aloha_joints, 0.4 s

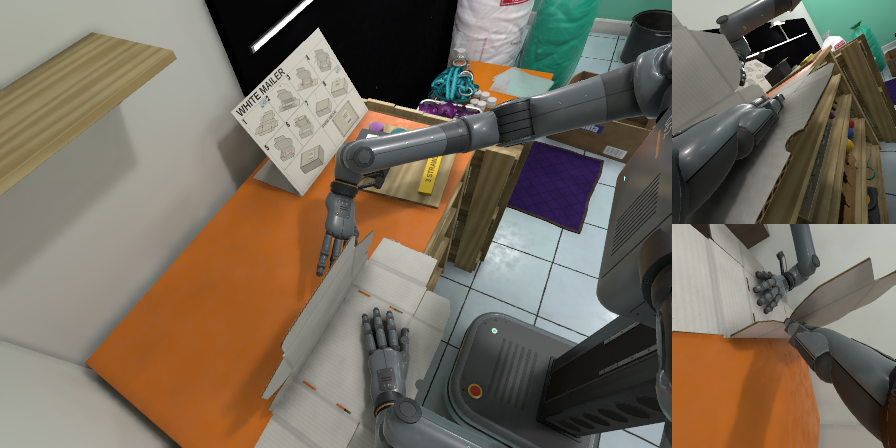R joints 50 12 -41 68 85 -63 -95, 606 129 924, 36 39 -85, -56 82 15, 29, tips 57 103 74, 34 145 94, 6 153 102, -22 145 97. L joints -25 28 8 112 89 -62 -72, 386 271 810, 21 -36 -91, -55 72 -42, 28, tips 58 -103 74, 33 -142 96, 6 -153 101, -22 -145 96. Torso joints 722. Camera 290 452 1641, 38 -44 -81, -86 -48 -14
[-0.438, 0.497, 0.133, 1.947, 1.554, -1.088, -1.260, 0.29, 0.058, -0.103, 0.074, 0.033, -0.142, 0.096, 0.006, -0.153, 0.101, -0.022, -0.145, 0.096, 0.879, 0.210, -0.717, 1.181, 1.476, -1.091, -1.662, 0.30, 0.057, 0.103, 0.074, 0.034, 0.145, 0.094, 0.006, 0.153, 0.102, -0.022, 0.145, 0.097, 0.722]

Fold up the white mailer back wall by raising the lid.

[-0.427, 0.516, 0.101, 1.941, 1.489, -1.079, -1.195, 0.14, 0.058, -0.103, 0.074, 0.032, -0.139, 0.100, 0.006, -0.145, 0.110, -0.021, -0.136, 0.105, 0.842, 0.270, -0.679, 1.179, 1.426, -1.036, -1.462, 0.30, 0.057, 0.103, 0.074, 0.033, 0.144, 0.095, 0.006, 0.153, 0.102, -0.022, 0.146, 0.095, 0.721]
